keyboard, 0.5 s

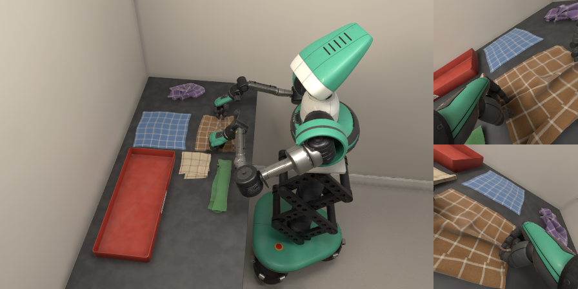R 19 1365 1450, -1 98 -18, -99 1 12, 0, tips 16 37 124, 17 55 124, 6 44 72, -10 41 65, -22 40 58. L 2 1361 1241, 4 98 17, 99 -2 -13, 7, tips 14 -31 125, 15 -62 125, 6 -44 74, -10 -41 65, -21 -40 59. Base. Camera 2229, 0 74 68, 100 0 0

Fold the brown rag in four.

R> z2 L> z9 thumb 0 4 0 index -1 -5 0 ring 0 1 1 little 0 1 1
